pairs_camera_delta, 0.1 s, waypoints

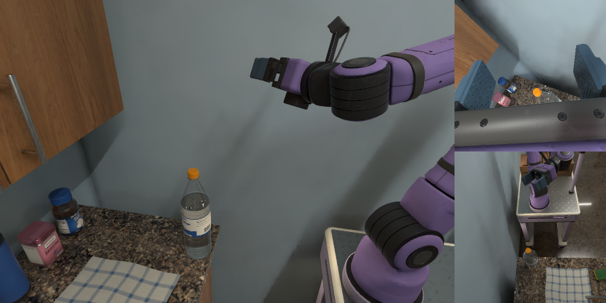R 102 -153 545, -47 -34 81, 84 12 53, 94. Camera 1640, 0 -87 -49

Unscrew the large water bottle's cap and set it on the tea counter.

position x=-40 y=+47 z=+38 rotation rx=-30.1 ry=-2.8 rz=+8.5
